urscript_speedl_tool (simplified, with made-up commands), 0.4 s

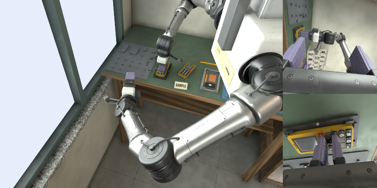R 136 890 1018, 0 100 0, -32 0 -95, 13. L -39 742 741, 9 0 100, 0 -100 0, 94. Base. Camera 1787, 1 74 67, 100 -1 0

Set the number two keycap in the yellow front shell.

right: speedl(in_tool([-0.001, 0.012, -0.015, 0.00, 0.00, 0.00]), a=5)
right: rq_move(220)
left: speedl(in_tool([0.000, 0.000, 0.000, 0.00, 0.00, 0.00]), a=5)
left: rq_move(0)
set_base([0.000, 0.000, 0.000])
